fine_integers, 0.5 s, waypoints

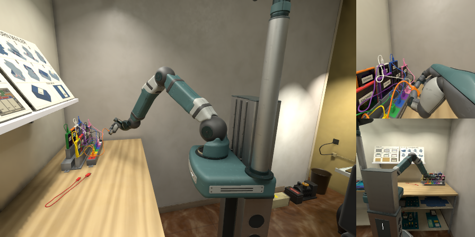R 635 -433 165, 75 -3 -66, 19 -95 26, 1, tips 18 36 106, 19 58 108, 6 45 63. Base. Camera 251 696 501, -6 -98 -20, -100 6 3
63471,-43311,16464,26889,4284,12032,103,1838,3551,10624,1873,5818,10773,635,4490,6274,0,0,0

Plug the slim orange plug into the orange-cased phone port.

71291,-41274,22441,23941,1787,19508,0,1948,4734,10019,2047,4809,10183,635,4492,6265,-2,0,-1
